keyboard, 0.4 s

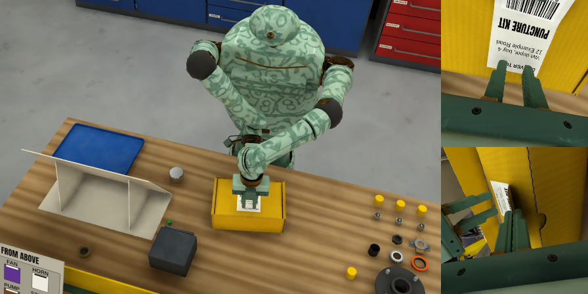R 114 1259 971, -6 50 -86, 4 87 50, 0. L 107 1253 875, 1 100 -4, 100 -1 -6, 23. Base. Camera 1359, 1 75 67, 100 -1 0

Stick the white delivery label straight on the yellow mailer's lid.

L> a2 f13 x3
